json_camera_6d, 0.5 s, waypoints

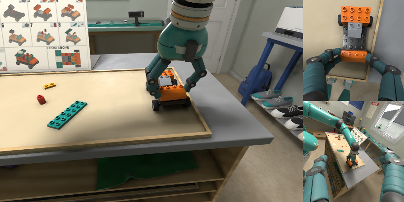R 257 -178 -39, -82 -12 57, 40 -82 41, 126, tips 0 -75 146, 12 74 147, -12 74 147. L 49 -30 343, -6 65 76, 98 -10 17, 57, tips 0 38 145, 12 -37 146, -12 -37 146. Base. Head 5 35. Camera 240, 0 -81 -58
{"right": {"position": [0.257, -0.178, -0.039], "rotation": [-0.416, -0.562, -0.715, 0.402, -0.819, 0.410], "gripper": 0.126, "thumb": [0.000, -0.075, 0.146], "index": [0.012, 0.074, 0.147], "middle": [-0.012, 0.074, 0.147]}, "left": {"position": [0.049, -0.030, 0.343], "rotation": [-0.182, -0.754, 0.631, 0.981, -0.098, 0.166], "gripper": 0.057, "thumb": [0.000, 0.038, 0.145], "index": [0.012, -0.037, 0.146], "middle": [-0.012, -0.037, 0.146]}, "base": [0.000, 0.000, 0.000], "head": [0.090, 0.619]}

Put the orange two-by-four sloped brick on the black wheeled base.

{"right": {"position": [0.257, -0.178, -0.039], "rotation": [-0.416, -0.562, -0.715, 0.402, -0.819, 0.410], "gripper": 0.126, "thumb": [0.000, -0.075, 0.146], "index": [0.012, 0.074, 0.147], "middle": [-0.012, 0.074, 0.147]}, "left": {"position": [0.049, -0.020, 0.351], "rotation": [-0.182, -0.754, 0.631, 0.981, -0.098, 0.166], "gripper": 0.042, "thumb": [0.000, 0.008, 0.137], "index": [0.012, -0.013, 0.141], "middle": [-0.012, -0.014, 0.141]}, "base": [0.000, 0.000, 0.000], "head": [0.090, 0.619]}
